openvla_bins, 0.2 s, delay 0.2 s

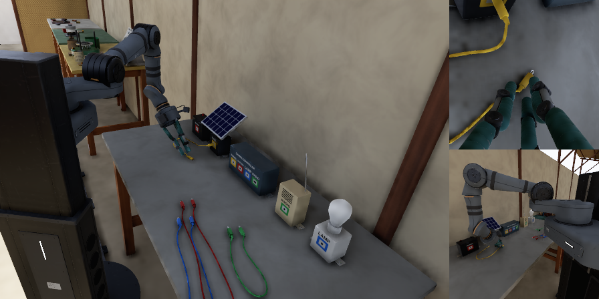R -172 3 1330, 47 88 3, 64 -31 -70, 24. Base. Camera 690, 7 -87 -48

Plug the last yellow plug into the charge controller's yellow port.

129 131 129 128 128 128 47 128 128 128
